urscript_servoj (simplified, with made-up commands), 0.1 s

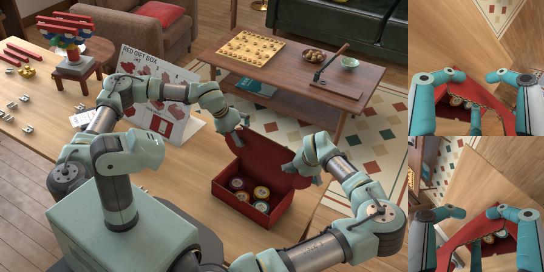R joints 102 36 -105 95 -113 65 32, 626 -134 903, 41 26 -87, -88 -14 -46, 40, tips 0 -28 133, 25 13 132, -24 15 132. L joints 96 34 -95 93 -120 72 30, 630 114 902, 41 -27 -87, 87 -16 46, 40, tips 0 27 133, 25 -13 133, -25 -15 134. Torso joints 265. Base. Camera -229 -420 1806, 58 47 -67, 63 -78 0
right: servoj([1.7785, 0.6330, -1.8240, 1.6528, -1.9759, 1.1383, 0.5623])
right: rq_move(183)
right: set_thumb([0.000, -0.028, 0.133])
right: set_index([0.025, 0.013, 0.132])
right: set_middle([-0.024, 0.015, 0.132])
left: servoj([1.6696, 0.6019, -1.6603, 1.6305, -2.0910, 1.2599, 0.5172])
left: rq_move(183)
left: set_thumb([0.000, 0.027, 0.133])
left: set_index([0.025, -0.013, 0.133])
left: set_middle([-0.025, -0.015, 0.134])
set_torso([0.265])
set_base([0.000, 0.000, 0.0000])

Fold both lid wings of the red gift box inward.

right: servoj([1.7625, 0.6588, -1.8171, 1.6931, -2.0211, 1.1088, 0.7972])
right: rq_move(185)
right: set_thumb([0.000, -0.027, 0.133])
right: set_index([0.024, 0.014, 0.132])
right: set_middle([-0.024, 0.013, 0.132])
left: servoj([1.6342, 0.6289, -1.6272, 1.6839, -2.1629, 1.2554, 0.7481])
left: rq_move(179)
left: set_thumb([0.000, 0.028, 0.132])
left: set_index([0.026, -0.016, 0.134])
left: set_middle([-0.025, -0.014, 0.132])
set_torso([0.264])
